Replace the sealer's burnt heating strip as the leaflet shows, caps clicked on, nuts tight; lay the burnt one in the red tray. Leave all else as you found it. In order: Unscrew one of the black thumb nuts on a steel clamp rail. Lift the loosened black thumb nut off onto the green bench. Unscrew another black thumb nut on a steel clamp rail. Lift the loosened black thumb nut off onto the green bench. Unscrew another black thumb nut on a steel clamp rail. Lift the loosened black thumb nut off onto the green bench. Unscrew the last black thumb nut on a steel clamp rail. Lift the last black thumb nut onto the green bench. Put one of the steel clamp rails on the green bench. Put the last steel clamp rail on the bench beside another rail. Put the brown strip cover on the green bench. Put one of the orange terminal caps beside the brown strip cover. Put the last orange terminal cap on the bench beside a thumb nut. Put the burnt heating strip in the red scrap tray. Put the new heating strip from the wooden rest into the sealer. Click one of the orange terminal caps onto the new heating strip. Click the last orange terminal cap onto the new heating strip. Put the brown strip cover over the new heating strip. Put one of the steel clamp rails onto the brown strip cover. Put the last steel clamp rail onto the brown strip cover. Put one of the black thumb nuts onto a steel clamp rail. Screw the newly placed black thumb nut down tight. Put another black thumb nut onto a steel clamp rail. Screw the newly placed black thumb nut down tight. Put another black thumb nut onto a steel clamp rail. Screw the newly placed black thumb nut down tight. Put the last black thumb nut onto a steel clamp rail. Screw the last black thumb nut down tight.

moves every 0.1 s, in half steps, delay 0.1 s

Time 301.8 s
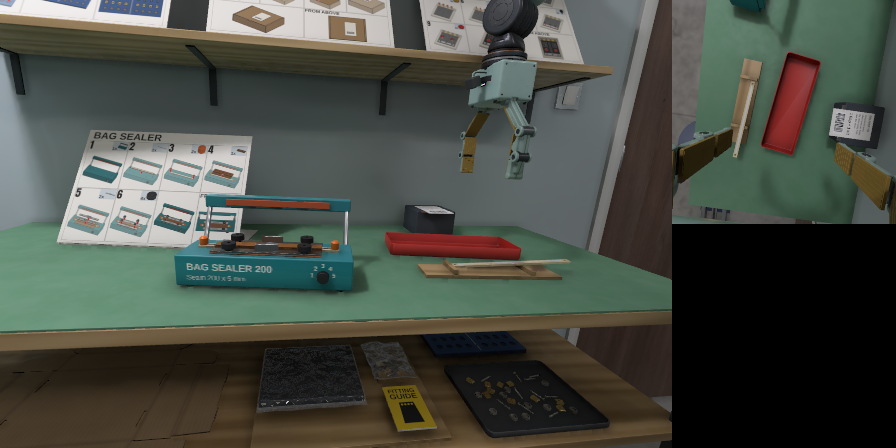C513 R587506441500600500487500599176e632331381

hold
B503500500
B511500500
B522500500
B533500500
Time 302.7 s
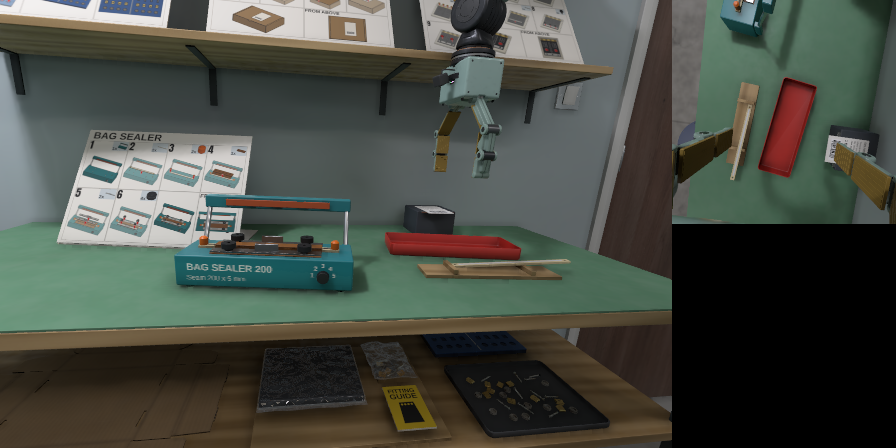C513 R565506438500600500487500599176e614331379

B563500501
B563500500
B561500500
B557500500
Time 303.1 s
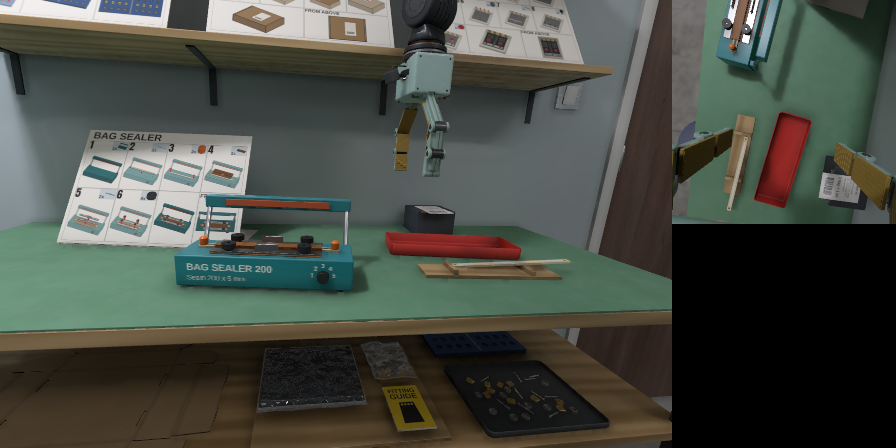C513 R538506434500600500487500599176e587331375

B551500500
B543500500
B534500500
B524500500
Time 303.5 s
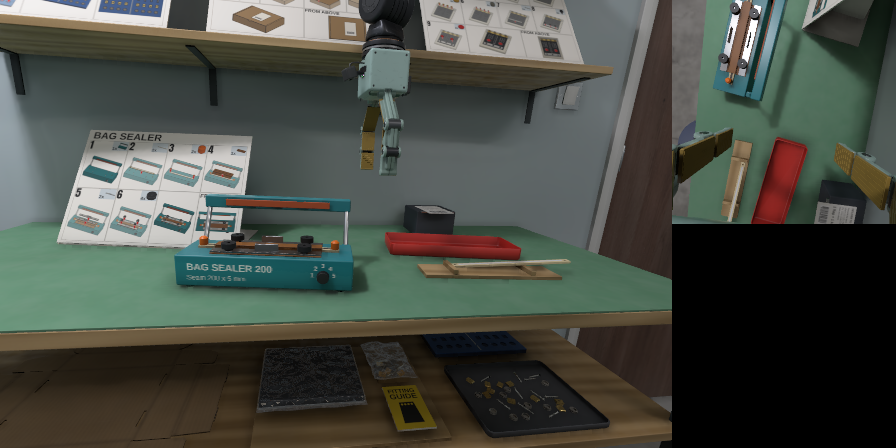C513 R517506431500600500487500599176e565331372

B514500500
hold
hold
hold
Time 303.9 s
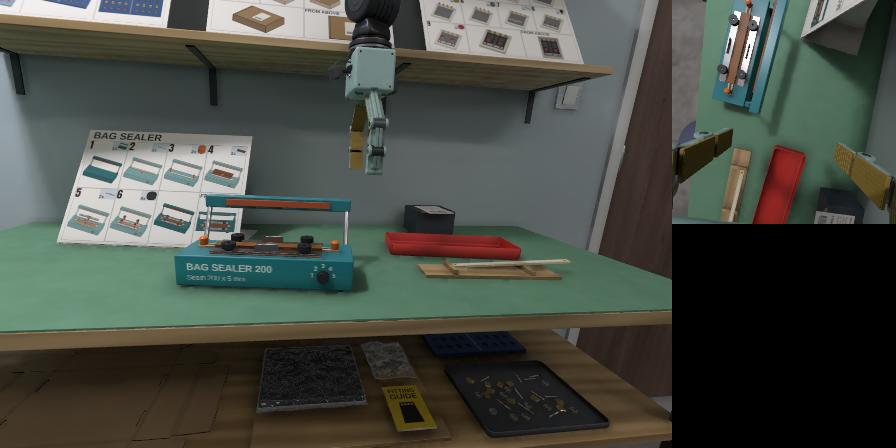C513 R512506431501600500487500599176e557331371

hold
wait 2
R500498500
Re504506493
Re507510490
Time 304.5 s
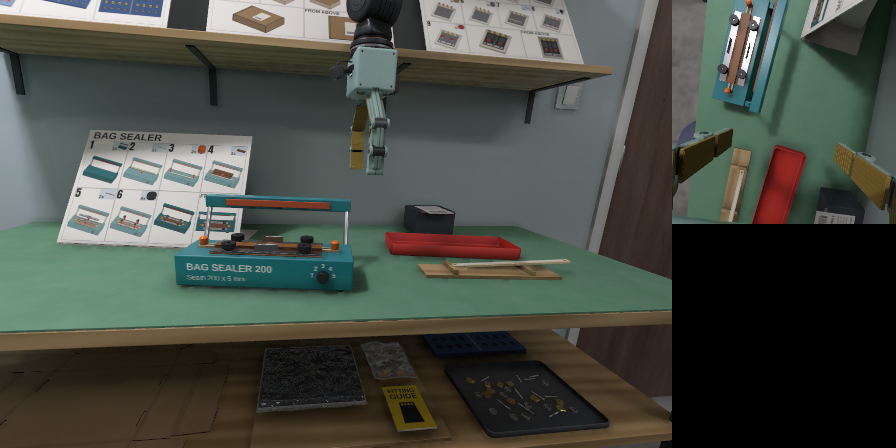C513 R512506431500600500487500599176e558331371

Re510514488
Re511516485
Re512520483
Re514520481
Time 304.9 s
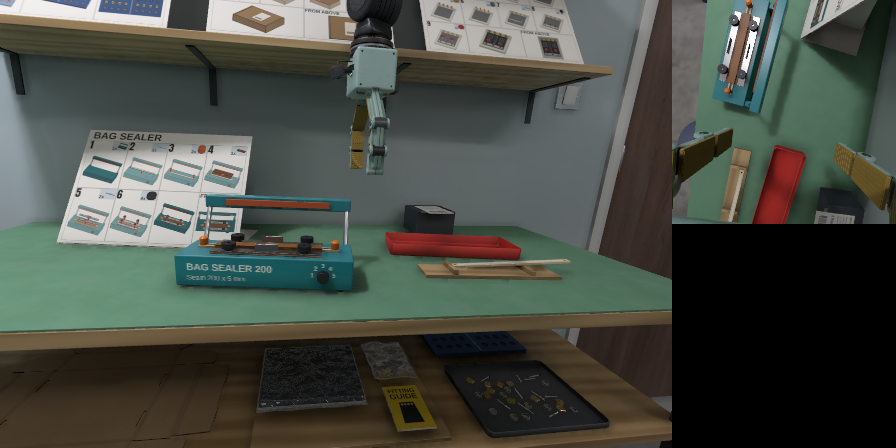C513 R512506431500600500487500599176e560333369

Re514522481
Re514526481
Re514526481
Re514526481
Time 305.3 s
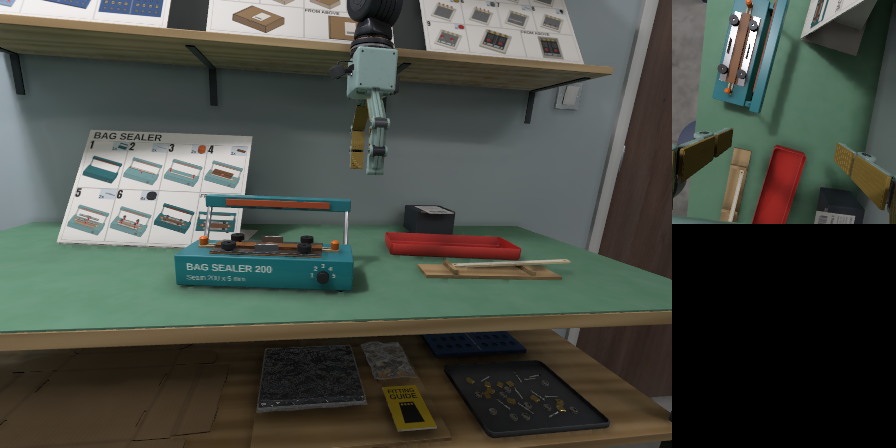C513 R512506431500600500487500599176e563338364

Re513528483
Re513528483
Re512528483
Re510526486
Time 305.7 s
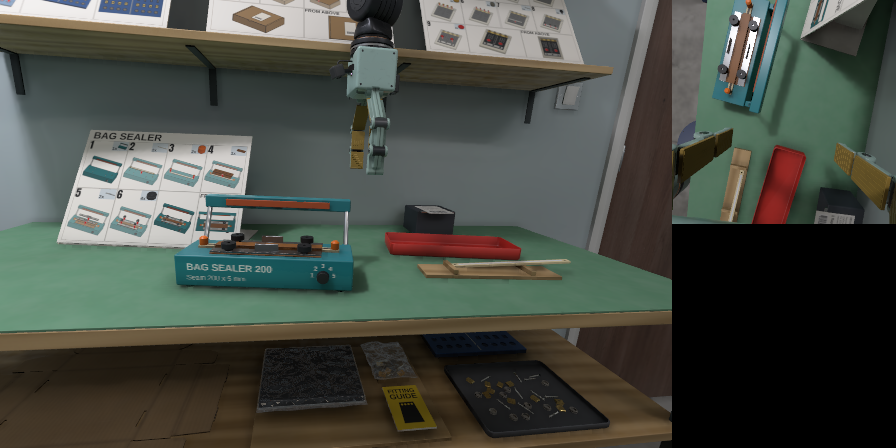C513 R512506431500600500487500599176e566344360

Re508524488
R500502500e507520490
Re504516493
hold
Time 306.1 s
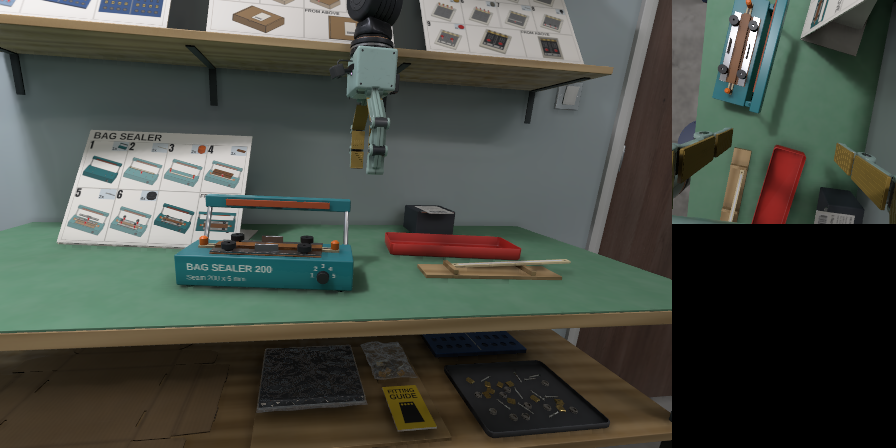C513 R512506431500600500487500599176e569348357

Re501506498
hold
hold
hold
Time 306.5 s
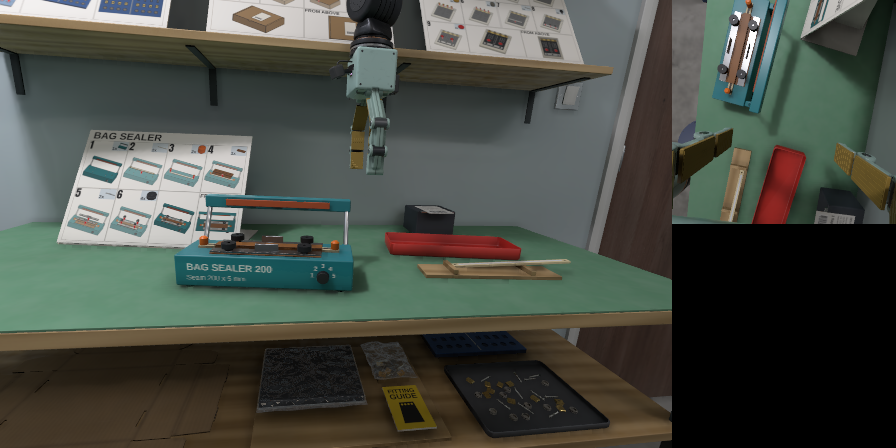C513 R512506431500600500487500599176e569350356

R490502484500526500460
R481506467500552500460
R475506457500566500460
R474506456500570500460
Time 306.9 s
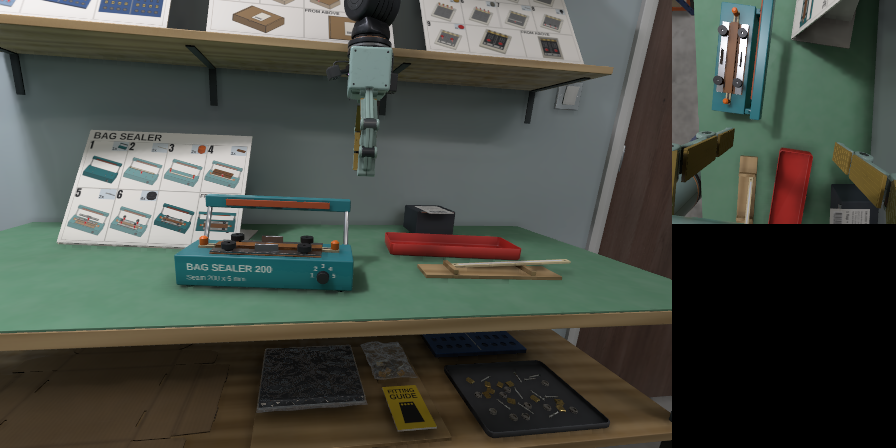C513 R510507427500600500506500600166e568350355

R472506454500572500460
R472506454500572500460
R474506454498572501460
R474506454498572501460
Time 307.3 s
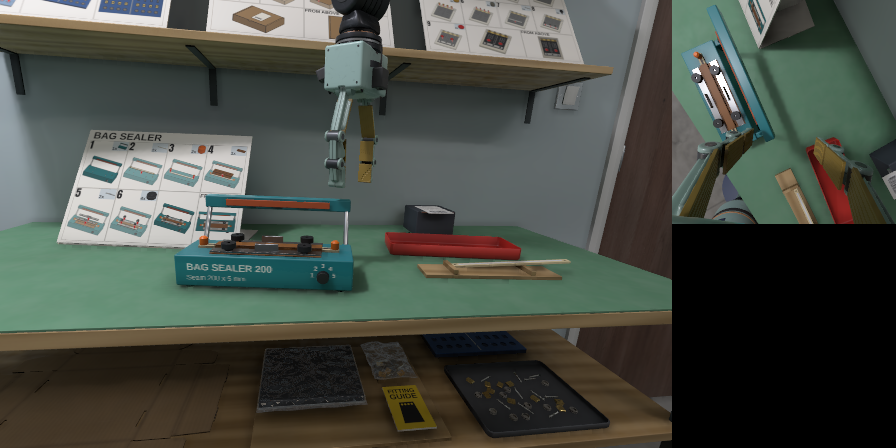C513 R504508418501600501557499582109e565348350

R474508454498572501460
R474508454499572502460
R474508456499572502469
R474508456498572501500
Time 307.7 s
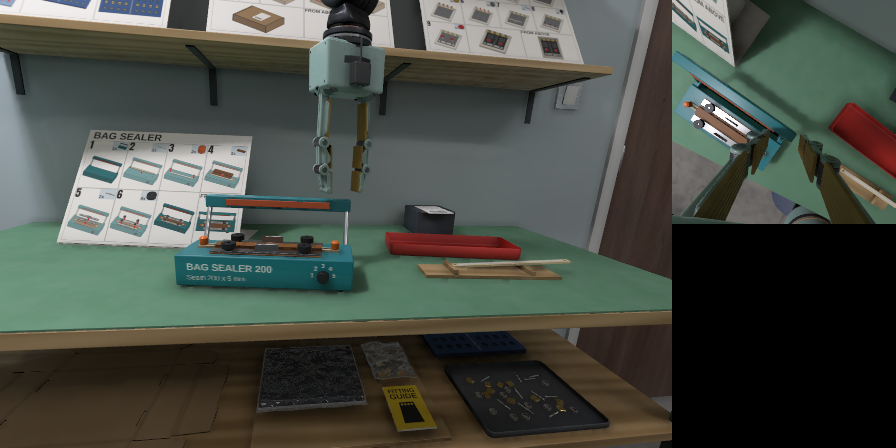C513 R498510408501600501592499540051e563348345

R474510456498572501500
R474510454498572501500
R472510454499572502500
R474512456499572502500
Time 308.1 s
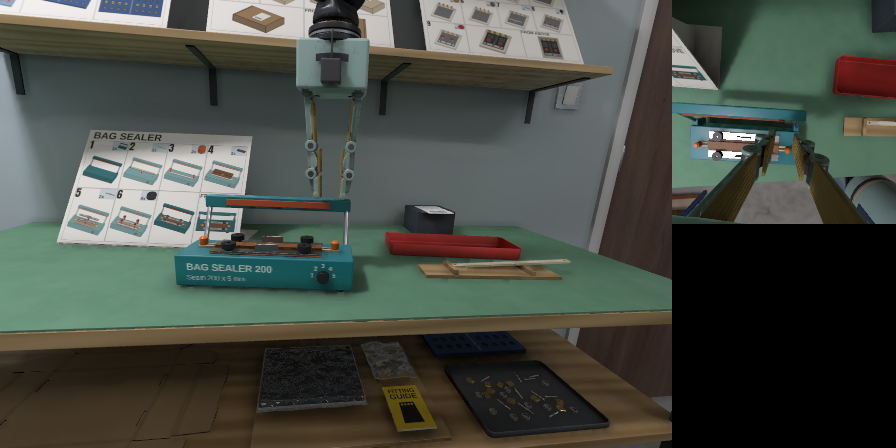C513 R493511398501600501599500486034e560348342

R474512454498572501500
R474514456498572501500
R474516456498572501500
R477520459499570502500
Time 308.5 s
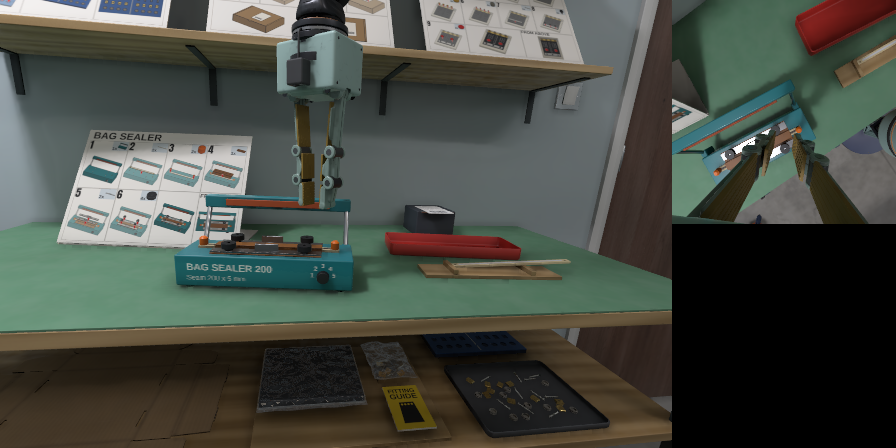C513 R487514389501600501577500436034e556348338

R481522467499562502500
R487522479499542502500
R496518493498522501500
R499510498498508501500
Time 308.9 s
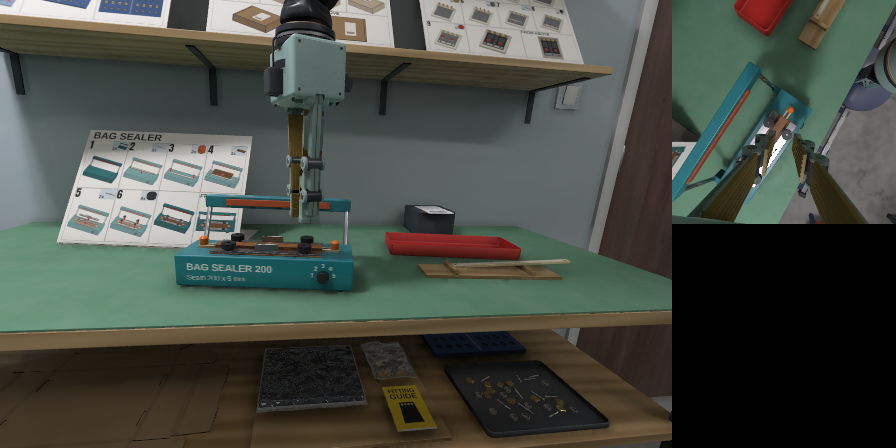C513 R483519381501600501542501409034e551350336

hold
R500500500
hold
hold
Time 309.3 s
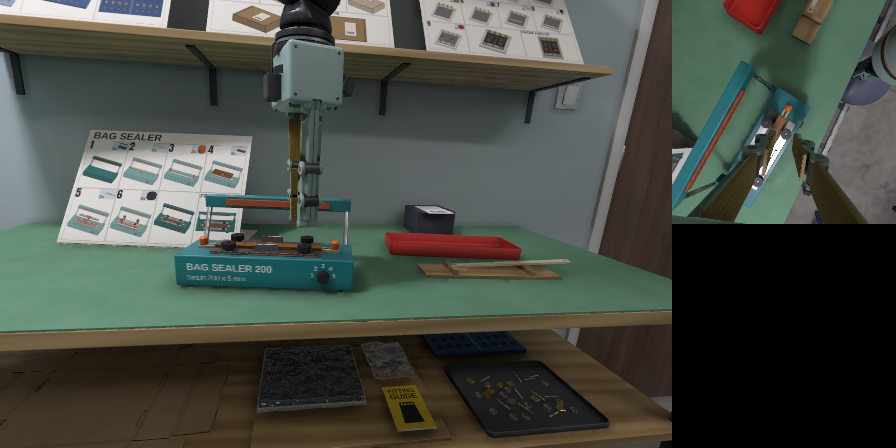C513 R483520381500600500539500408034e551350337

R503518497
R504536493
R502544492499502502500
R501538496
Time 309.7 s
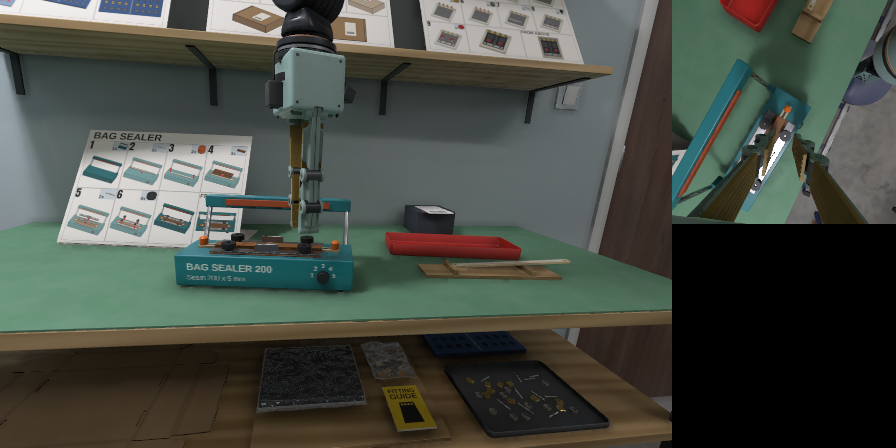C513 R483524381500600500539500408034e549351338

R502528499
R500520500
R500510500
hold
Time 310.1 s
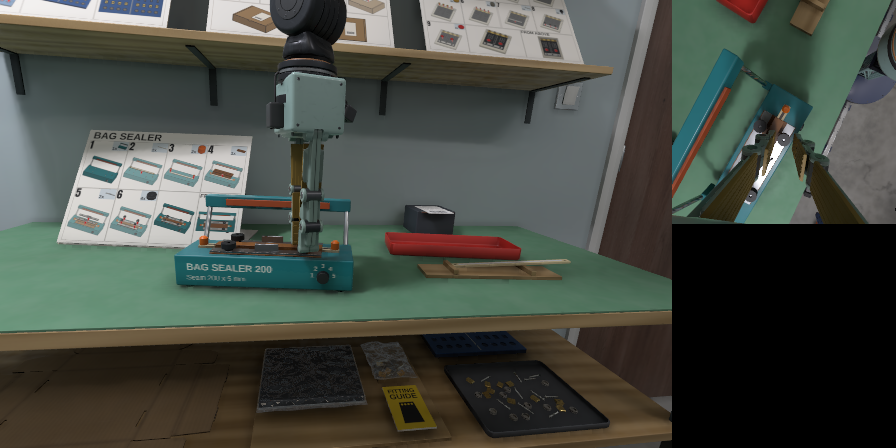C513 R483531380500600500538500408034e545354340

hold
hold
R500500500500500500478
hold
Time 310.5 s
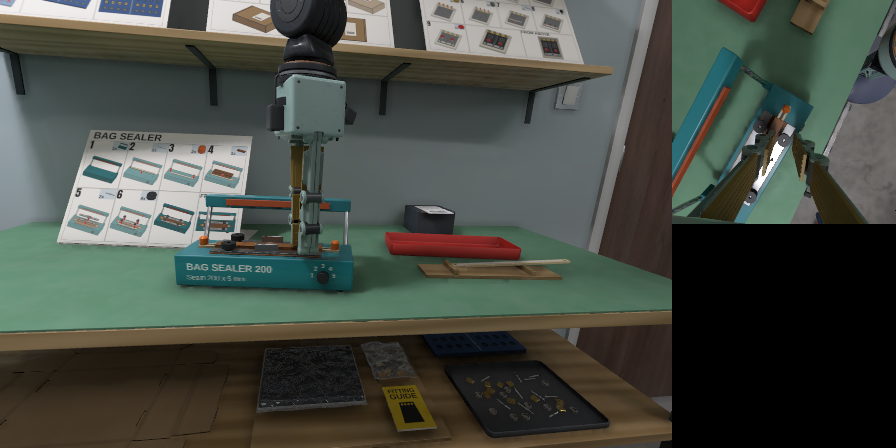C513 R483531380499600500538500408034e545354340

hold
hold
R500500500500494500500
R500500500500466500500
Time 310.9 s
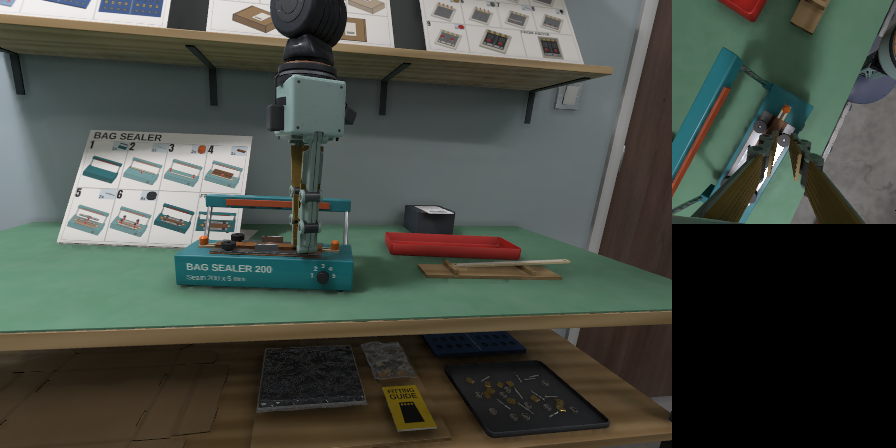C513 R483531380499600500538500408022e545354340

R502500501500436500500
R502500501500422500500
R500500500502420501500
R500500500502420501500
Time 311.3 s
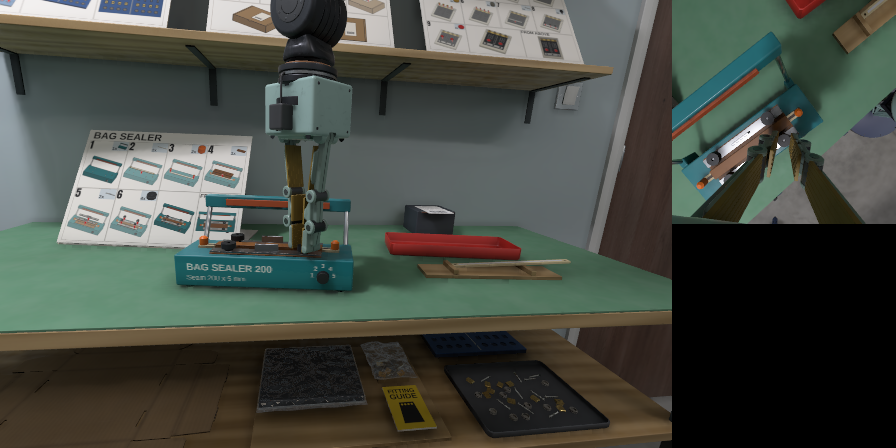C513 R483531380499600500576500435022e545354340

R500500500502420501500
R500500500500420500500
R500500500500420500500
R500500500502422501500
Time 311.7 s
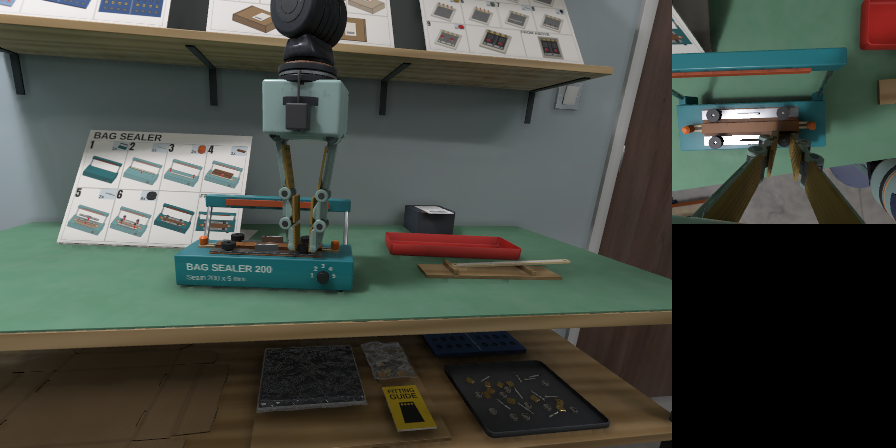C513 R484531380500600499600500491022e545354340

R500500500502422501500
R500500500502420501500
R499500502500420500500
R500500500500420500500
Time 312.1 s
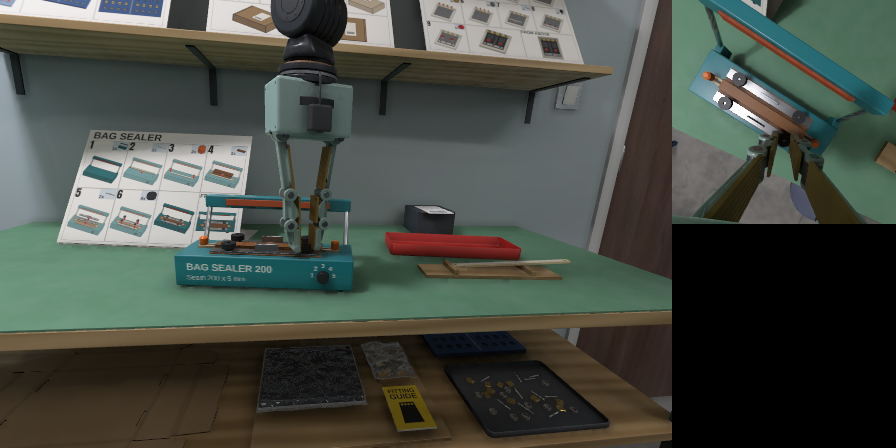C513 R484531380500600500587501549022e545354340

R500500500502422501500
R500500500502422501500
R500500500500420500500
R500500500500420500500
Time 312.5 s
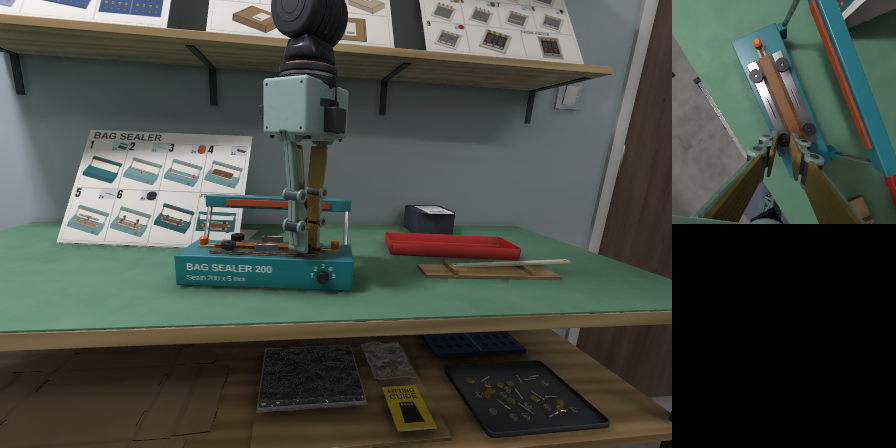C513 R484531380499600500545500589022e545354340

R500500500502420501500
R498500499502420501500
R498500499500422500500
R498500499500422500500
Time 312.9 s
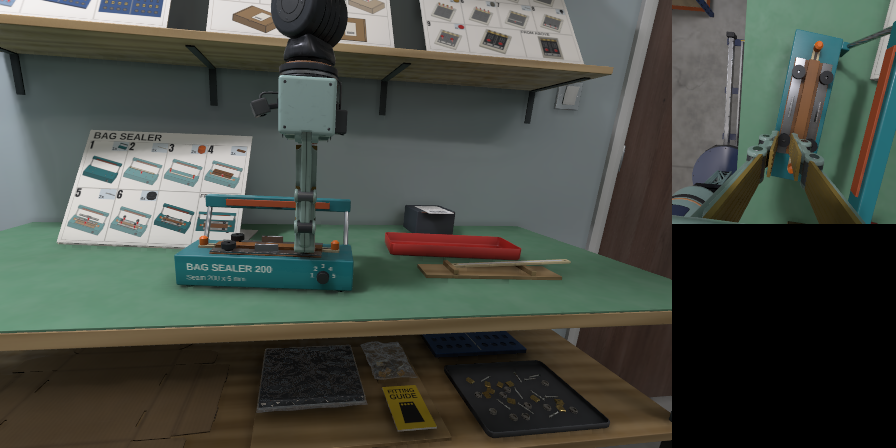C513 R484531380500600500486500599022e545354340

R500500500502420501500
R500500500502420501500
R498500499502420501500
R498500499502420501500
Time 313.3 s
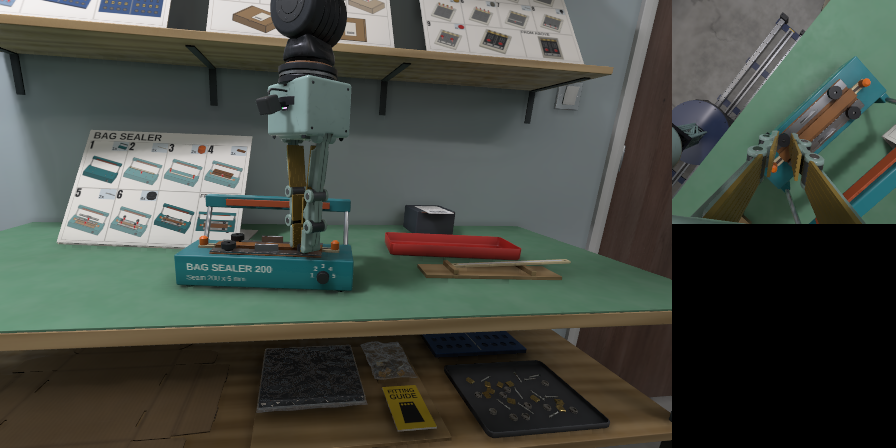C513 R484531380500600500432500573022e545354340

R498500499502422501500
R501500498500422500500
R501500498500420500500
R501500498500420500500
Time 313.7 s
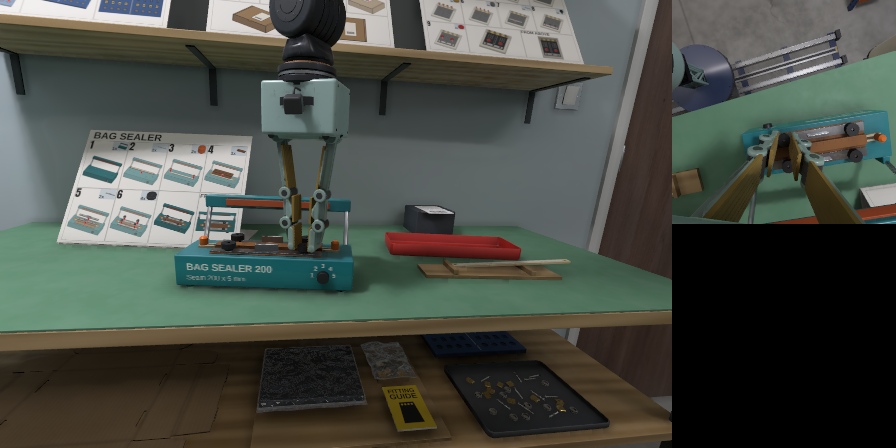C513 R484531380500600500402500522022e545354340

R501500498500420500500
R501500498500422500500
R501500498500448500500
R501500498500480500500
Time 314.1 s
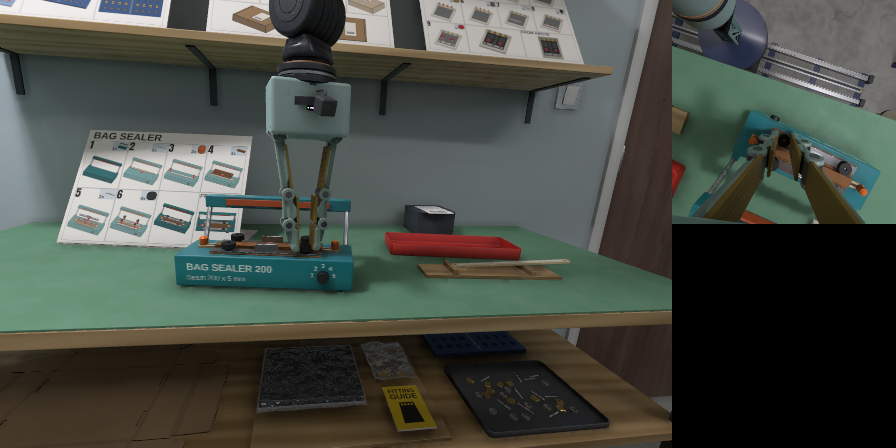C513 R483531380500600500406500465022e545354340

hold
hold
R501500498500502500510
R501500498500502500509
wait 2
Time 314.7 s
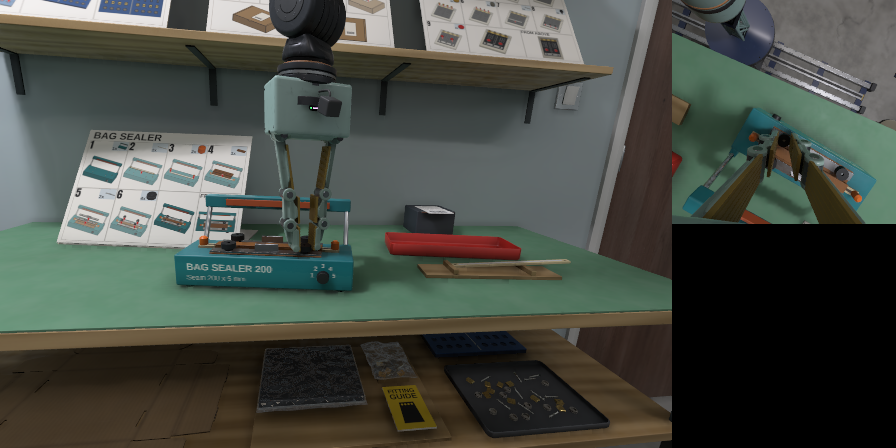C513 R483531380500600500408500461023e545354340

hold
hold
R500500500500512500500
R500500500500544500500
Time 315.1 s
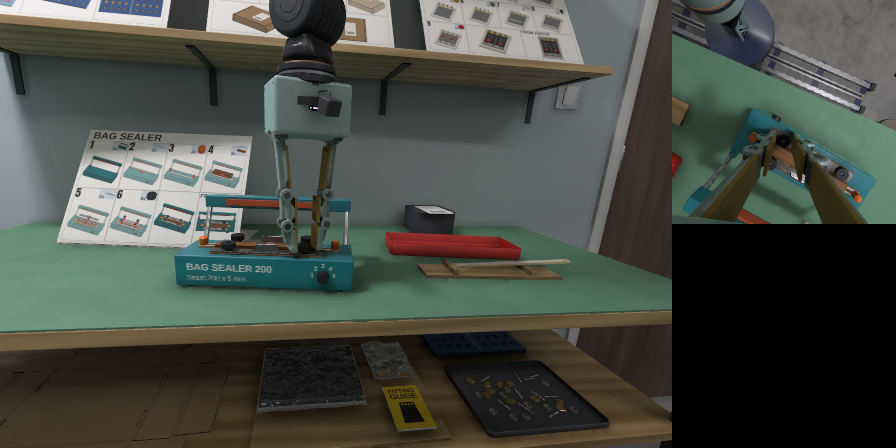C513 R484531380500600500407500463031e545354340

R500500500500570500500
R499500502500578500500
R499500502500580500500
R500500500500580500500
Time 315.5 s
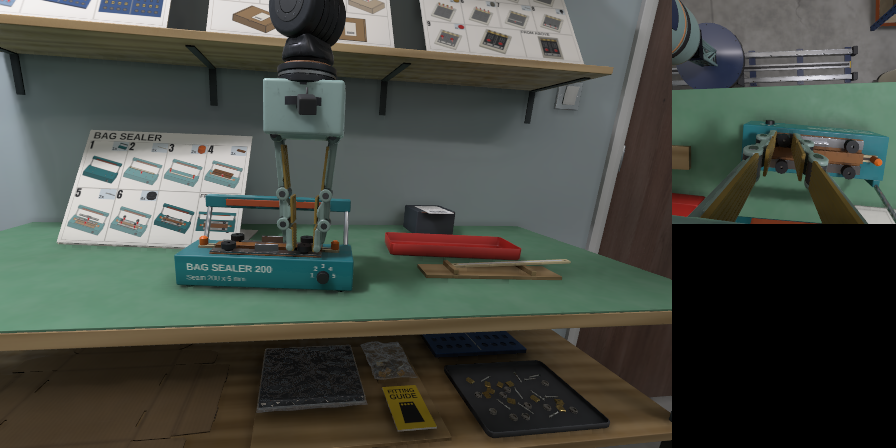C513 R483531380500600500401500512031e545354340

R500500500500580500500
R500500500500580500500
R500500500500580500500
R500500500500578500500
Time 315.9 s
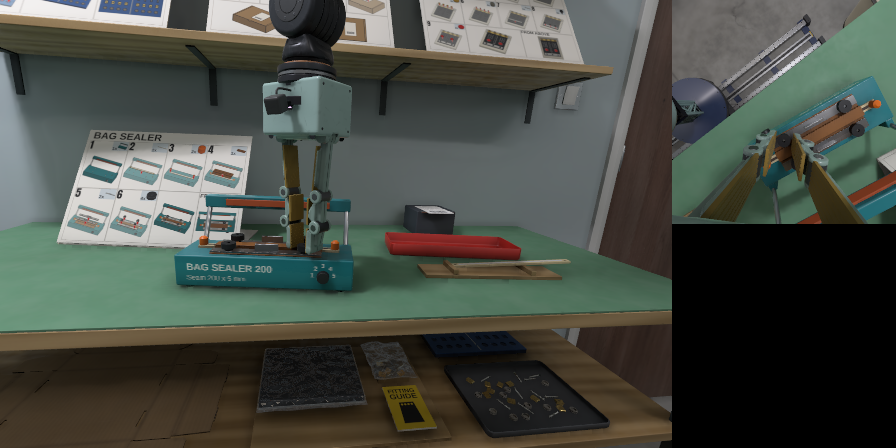C513 R483531380500600500426500567031e545354340

R500500500500578500500
R500500500500580500500
R500500500500580500500
R500500500500578500500
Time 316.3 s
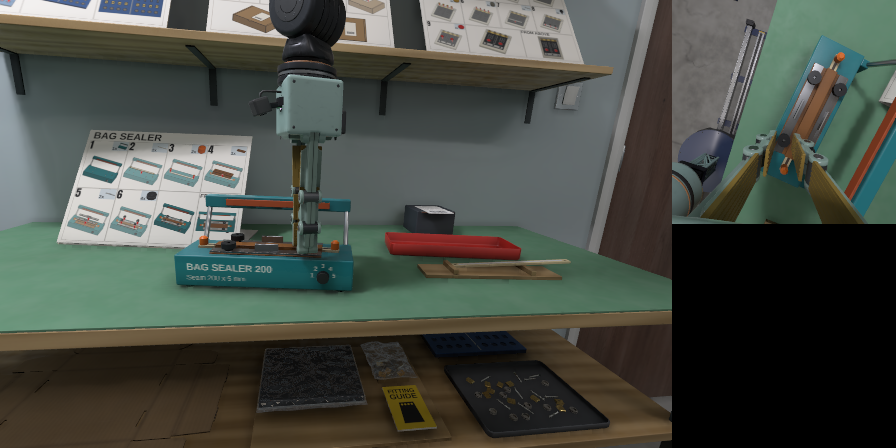C513 R484531380500600500477500597031e545354340

R500500500500578500500
R500500500500580500500
R500500500500580500500
R500500500500580500500
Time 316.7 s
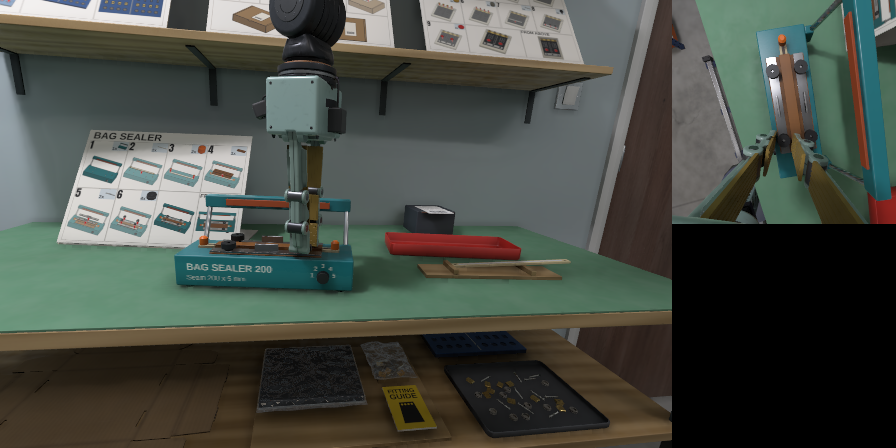C513 R484531380500600500536500593031e545354340

R500500500500578500500
R500500500500578500500
R500500500500580500500
R500500500500580500500
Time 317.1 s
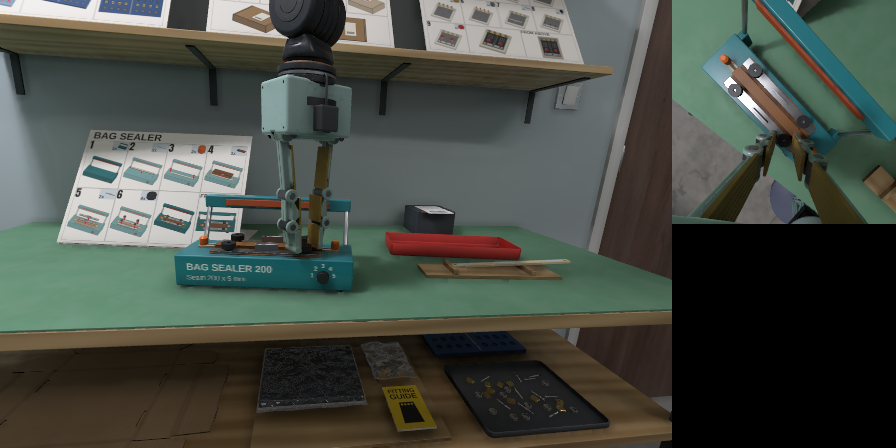C513 R484531380500600500583500556031e545354340

R500500500499578502500
R500500500499578502500
R500498500500580500500
R500500500500580500500
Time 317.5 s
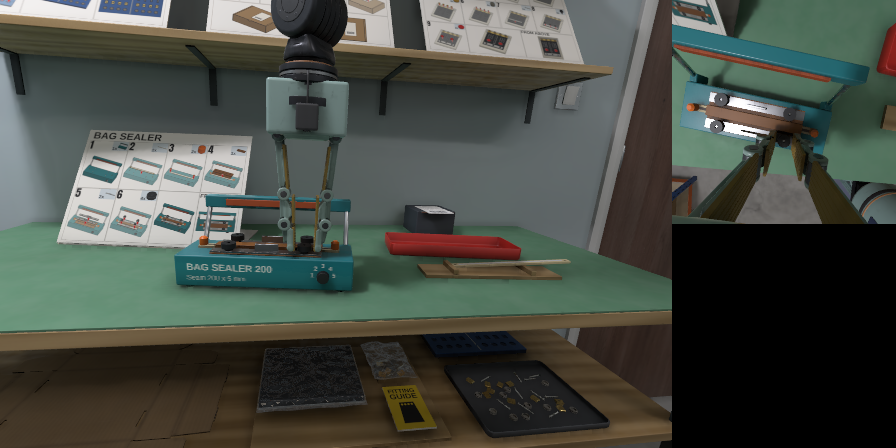C513 R484531380499600500600501500031e545354340

R500500500500580500500
R500500500500580500500
R500500500500578500500
R500500500500578500500
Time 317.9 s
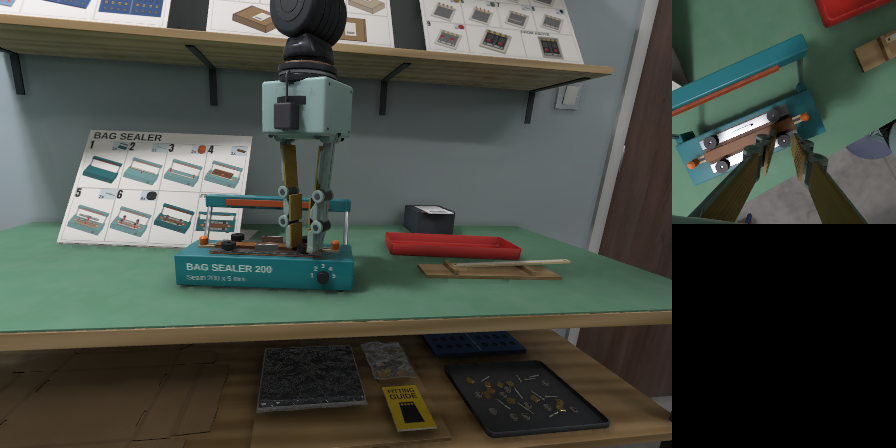C513 R483531380500600500582500442031e545354340

R500500500498578499500
R500500500500572500500
R500500500500542500500
R501500498500514500500
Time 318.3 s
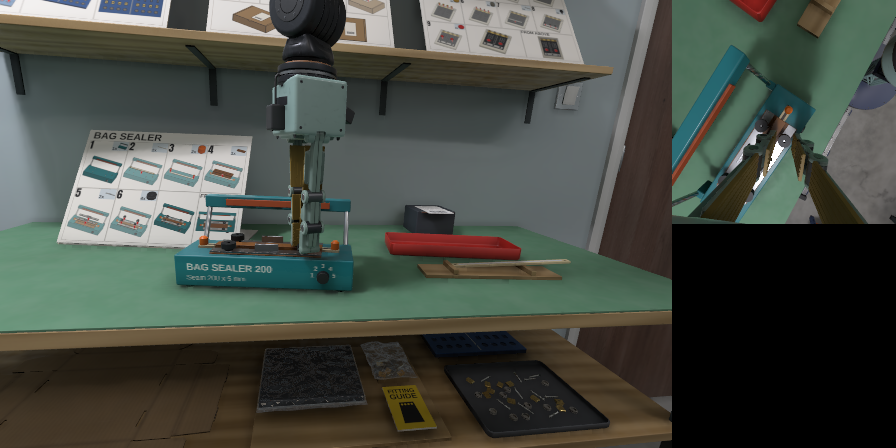C513 R484531380500600500540500408031e545354340

hold
hold
R500500500500498500487
hold
hold
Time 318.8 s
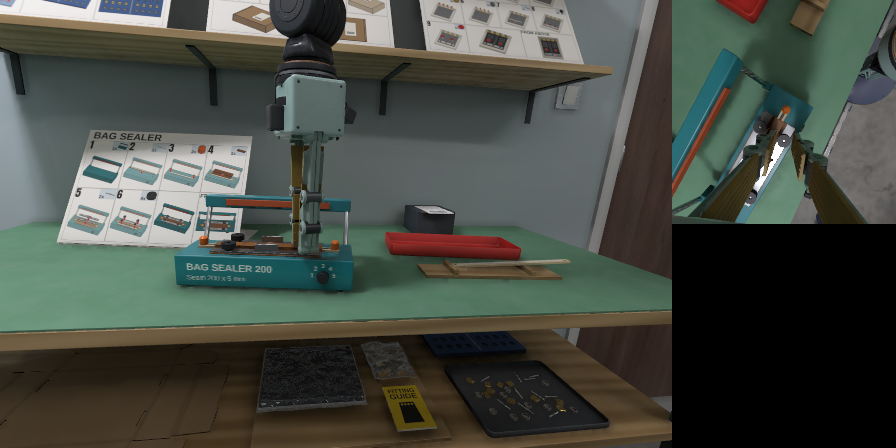C513 R484531380500600500538500408031e545354340

hold
R500500500500492500500
R500500500500464500493
R498500499500436500504
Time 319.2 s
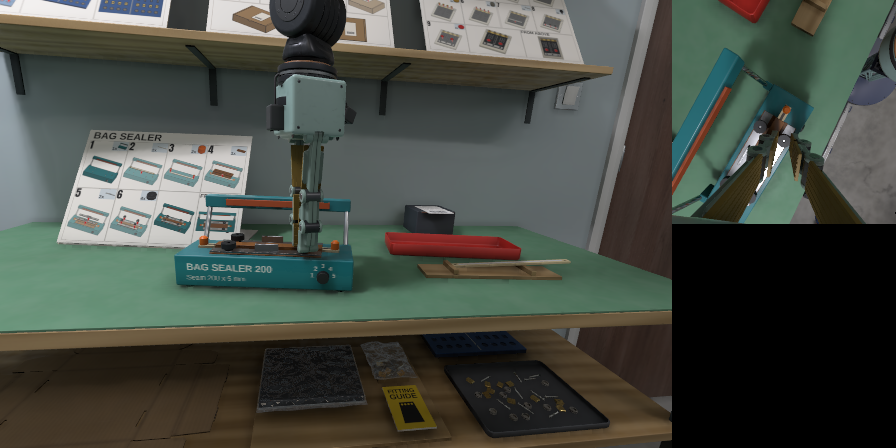C513 R484531380500600500541500409023e545354340

R498500499500422500500
R500500500500420500500
R500500500500420500500
R500500500500420500500
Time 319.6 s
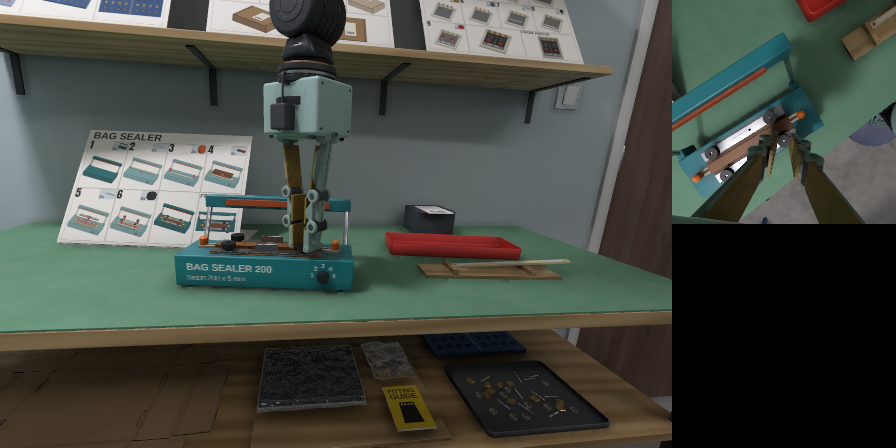C513 R484531380500600500582500442022e545354340

R500500500500420500500
R500500500500420500500
R500500500500422500500
R500500500500422500500
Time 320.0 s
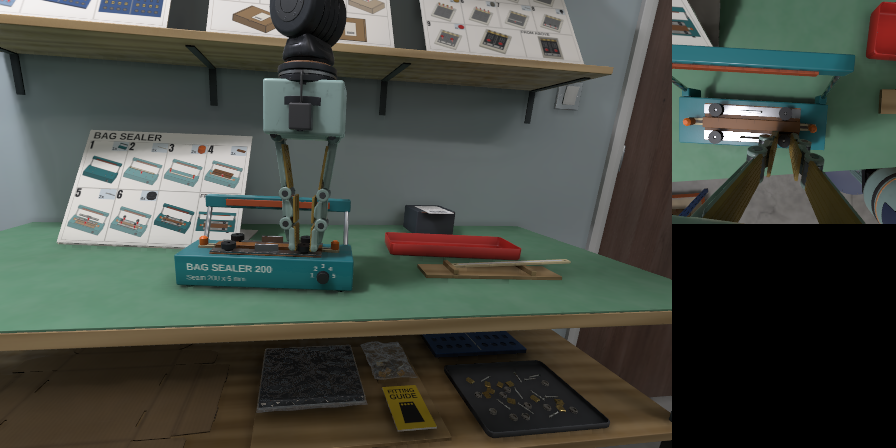C513 R484531380500600500600500500022e545354340

R500500500500420500500
R500500500500420500500
R500500500500420500500
R500500500500420500500
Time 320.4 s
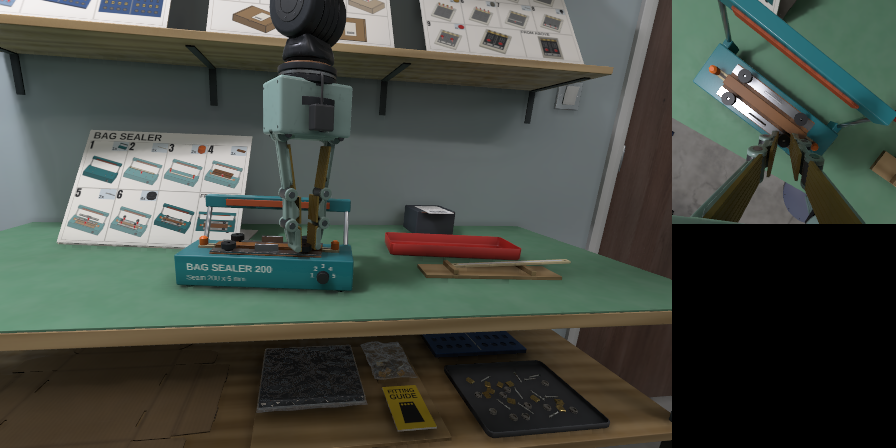C513 R483531380500600500583500556022e545354340

R500500500502420501500
R500500500502422501500
R500500500500422500500
R500500500501420498500
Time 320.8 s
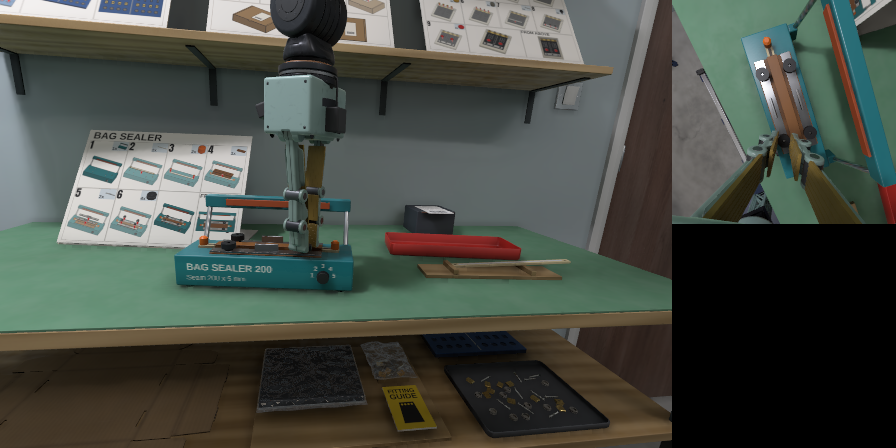C513 R483531380499600500536500593022e545354340

R500500500500420500500
R500500500500420500500
R500500500500420500500
R500500500502420501500
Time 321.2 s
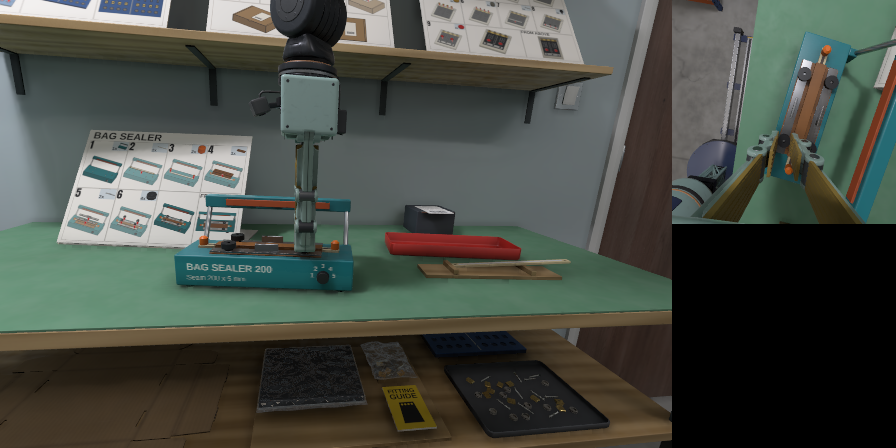C513 R483531380500600500477500597022e545354340

R500500500502422501500
R500500500502422501500
R500500500500420500500
R500500500500420500500
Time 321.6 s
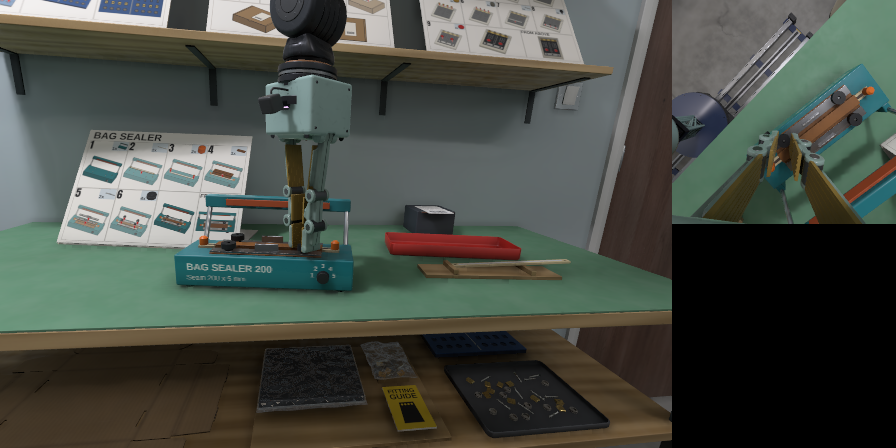C513 R483531380500600500426500567022e545354340

R500500500502420501500
R500500500502422501500
R500500500500422500500
R499500502500420500500
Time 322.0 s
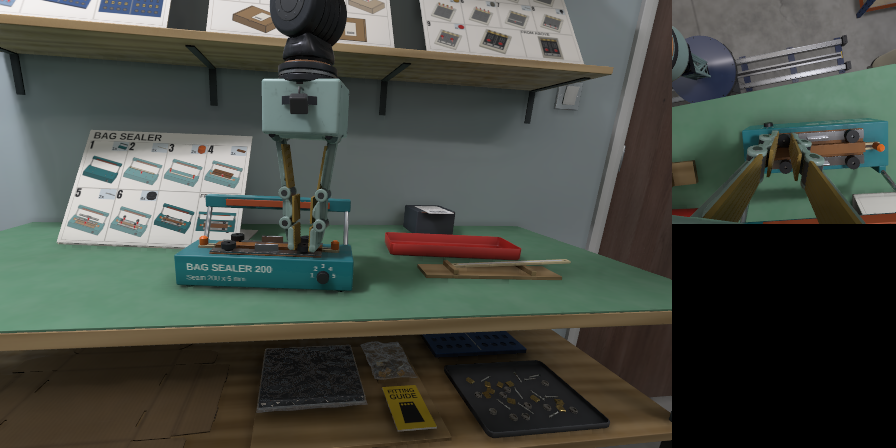C513 R483531380500600500401500513022e545354340

R499500502500424500500
R500500500502450501500
hold
R500500500500498500500
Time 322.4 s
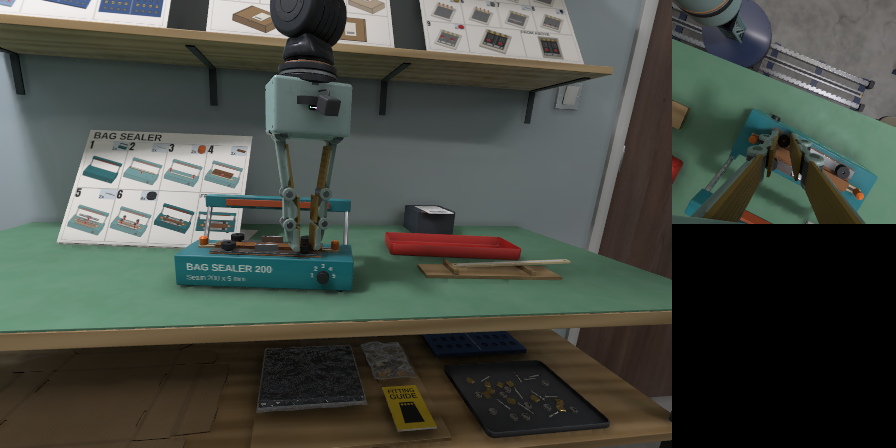C513 R484531380500600500407500462022e545354340

hold
hold
R500500500502500501510
R500500500502500501508
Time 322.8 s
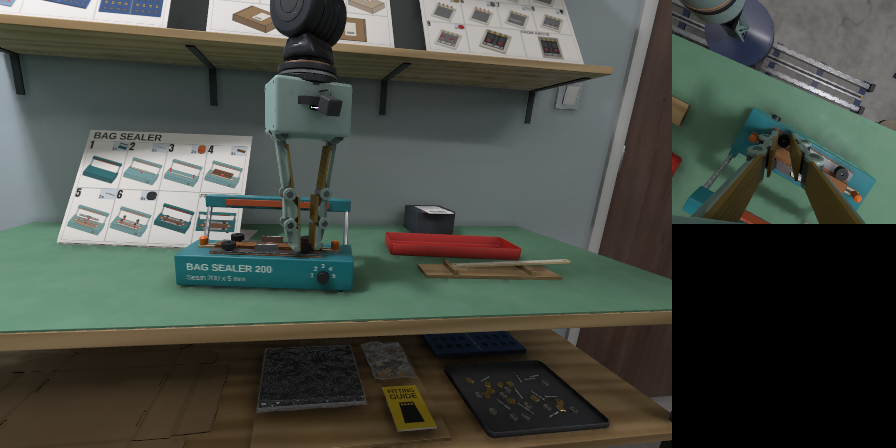C513 R484531380500600500408500462022e545354340

hold
hold
R500500500498504499500
R500500500498530499500
